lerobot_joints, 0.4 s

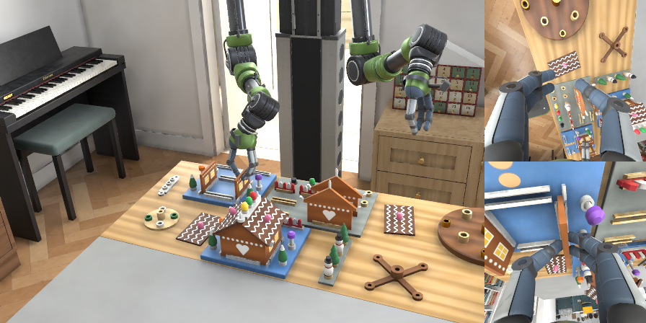R joints -35 7 82 -40 -96 -49, 504 -32 80, 34 6 -94, -1 100 6, 3, tips 0 -10 145, 12 10 147, -12 10 146. L joints 45 5 121 36 -91 127, 449 489 294, 17 12 -98, 95 -29 12, 30, tips 0 24 145, 12 -23 146, -12 -24 147. Torso joints 745. Base. Camera 1863 635 951, -79 -39 -48, -41 91 -7
{"right_j1.pos": -35.2, "right_j2.pos": 6.7, "right_j3.pos": 82.3, "right_j4.pos": -39.9, "right_j5.pos": -96.3, "right_j6.pos": -49.3, "right_grip.pos": 3, "right_thumb_x.pos": 0.0, "right_thumb_y.pos": -10.2, "right_thumb_z.pos": 145.1, "right_index_x.pos": 11.5, "right_index_y.pos": 10.1, "right_index_z.pos": 146.7, "right_middle_x.pos": -11.5, "right_middle_y.pos": 10.4, "right_middle_z.pos": 146.3, "left_j1.pos": 44.7, "left_j2.pos": 4.8, "left_j3.pos": 120.8, "left_j4.pos": 35.8, "left_j5.pos": -90.8, "left_j6.pos": 127.3, "left_grip.pos": 24, "left_thumb_x.pos": 0.0, "left_thumb_y.pos": 24.0, "left_thumb_z.pos": 145.0, "left_index_x.pos": 11.5, "left_index_y.pos": -23.0, "left_index_z.pos": 146.3, "left_middle_x.pos": -11.5, "left_middle_y.pos": -23.7, "left_middle_z.pos": 146.8, "t1.pos": 744.5, "forward.pos": 0.0, "left.pos": 0.0, "turn_left.pos": 0.0}

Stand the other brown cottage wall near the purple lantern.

{"right_j1.pos": -35.1, "right_j2.pos": 6.3, "right_j3.pos": 86.4, "right_j4.pos": -40.3, "right_j5.pos": -98.5, "right_j6.pos": -52.6, "right_grip.pos": 10, "right_thumb_x.pos": 0.0, "right_thumb_y.pos": -15.8, "right_thumb_z.pos": 145.4, "right_index_x.pos": 11.5, "right_index_y.pos": 15.5, "right_index_z.pos": 146.9, "right_middle_x.pos": -11.5, "right_middle_y.pos": 15.9, "right_middle_z.pos": 146.5, "left_j1.pos": 44.8, "left_j2.pos": 4.8, "left_j3.pos": 120.8, "left_j4.pos": 35.8, "left_j5.pos": -90.8, "left_j6.pos": 127.3, "left_grip.pos": 24, "left_thumb_x.pos": 0.0, "left_thumb_y.pos": 24.1, "left_thumb_z.pos": 145.0, "left_index_x.pos": 11.5, "left_index_y.pos": -22.4, "left_index_z.pos": 146.2, "left_middle_x.pos": -11.5, "left_middle_y.pos": -23.7, "left_middle_z.pos": 146.8, "t1.pos": 744.5, "forward.pos": 0.0, "left.pos": 0.0, "turn_left.pos": 0.0}
